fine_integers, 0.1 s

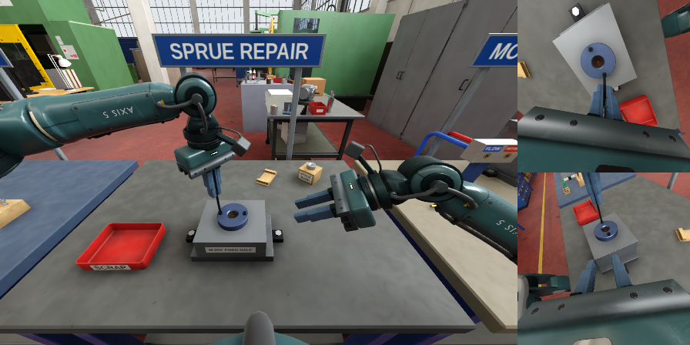R 374 -90 169, 19 82 -54, 97 -23 -1, 30. L 428 104 178, 0 0 -100, -76 65 0, 4. Base. Head 0 34. Camera 117 0 442, 82 0 -57, 0 -100 0
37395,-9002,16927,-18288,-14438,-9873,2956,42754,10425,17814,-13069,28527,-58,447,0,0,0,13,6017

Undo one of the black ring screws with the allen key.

37408,-9002,16928,-18291,-14437,-9872,2956,42456,10516,17814,-19389,24667,-33,0,6,6,0,30,6001
